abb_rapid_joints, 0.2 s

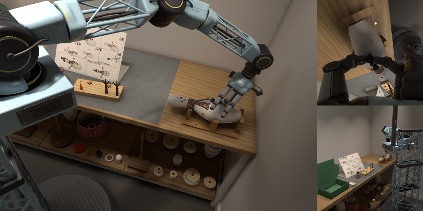R joints -3 87 -51 50 -120 -76 -52, 865 -209 161, -18 13 -98, -96 -23 14, 16, tips 0 -21 157, 30 95 176, 0 18 159, -30 102 174. Torso joints 740. Base. Camera 23 -619 961, 48 51 -71, 79 -61 10
MoveAbsJ [-2.8,87.0,-51.0,49.9,-120.5,-76.0,-51.6], vmax, fine, tool0;
g_MoveTo 15.9;
Set_thumb [0.0,-21.2,156.9];
Set_index [30.3,95.0,176.2];
Set_middle [0.0,18.0,159.3];
Set_ring [-30.3,101.5,173.8];
Set_torso [739.9];
Set_base [0.0,0.0,0.0];

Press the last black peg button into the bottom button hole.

MoveAbsJ [-2.7,87.6,-50.8,49.6,-120.2,-75.5,-51.6], vmax, fine, tool0;
g_MoveTo 1.2;
Set_thumb [0.0,-13.1,152.5];
Set_index [30.3,95.1,176.1];
Set_middle [0.0,4.5,152.6];
Set_ring [-30.3,101.2,174.0];
Set_base [0.1,0.0,0.0];
